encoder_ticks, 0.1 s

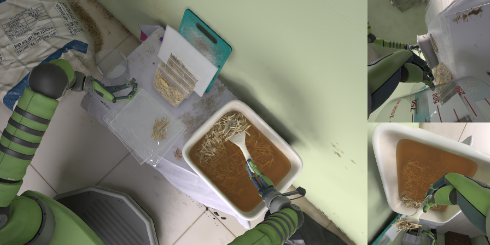R joints -1 58 -30 82 61 59 51, 732 -209 147, 29 94 -18, -11 -16 -98, 3, tips 14 33 146, 23 51 143, 6 53 144. L joints 8 66 -40 102 -77 -97 -70, 651 327 84, 93 -29 -21, 30 95 -1, 8, tips 15 -31 146, 23 -54 143, 6 -54 143. Torso joints 290. Camera 448 -142 1447, 17 15 -97, 70 -71 1
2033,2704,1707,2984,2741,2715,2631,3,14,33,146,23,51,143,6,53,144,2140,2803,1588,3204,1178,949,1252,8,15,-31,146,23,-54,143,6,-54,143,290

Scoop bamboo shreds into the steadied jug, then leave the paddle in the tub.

2033,2704,1707,2984,2741,2716,2631,0,16,50,144,21,39,138,6,45,141,2140,2803,1588,3204,1178,949,1252,0,16,-36,146,22,-48,141,6,-53,142,290
